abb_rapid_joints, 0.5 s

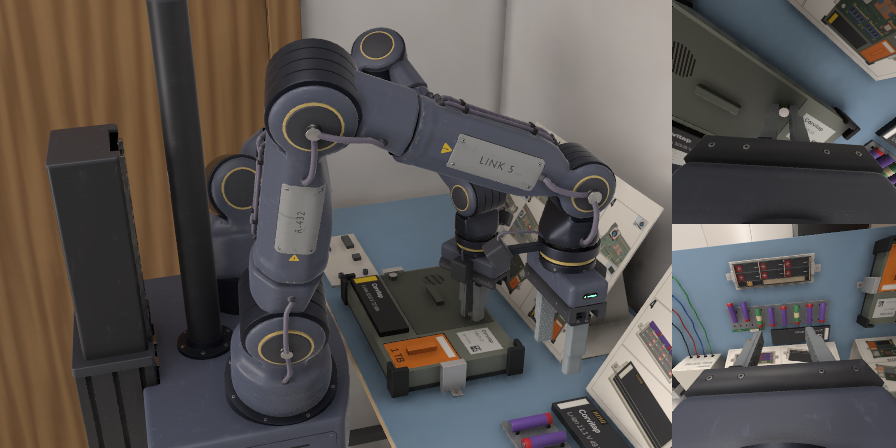R joints 8 4 -4 105 -21 67 -5, 375 -342 242, 0 0 -100, 0 100 0, 60. L joints 4 57 41 103 -64 61 -78, 426 24 61, 0 0 -100, 49 -87 0, 14. Torso joints 538. Base. Camera -84 -1099 845, 21 87 -45, 97 -25 -3
T_ROB_R: MoveAbsJ [7.7,4.1,-4.2,105.3,-20.7,67.5,-4.5], vmax, fine, tool0;
T_ROB_R: g_MoveTo 60.1;
T_ROB_L: MoveAbsJ [4.2,56.7,40.7,103.2,-63.6,61.1,-78.0], vmax, fine, tool0;
T_ROB_L: g_MoveTo 14.2;
Set_torso [538.1];
Set_base [0.0,0.0,0.0];

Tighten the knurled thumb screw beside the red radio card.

T_ROB_R: MoveAbsJ [7.7,4.1,-4.1,105.2,-20.7,67.6,-4.5], vmax, fine, tool0;
T_ROB_L: MoveAbsJ [8.1,59.8,46.8,103.1,-67.8,65.6,-124.9], vmax, fine, tool0;
T_ROB_L: g_MoveTo 29.2;
Set_base [0.0,0.1,0.0];
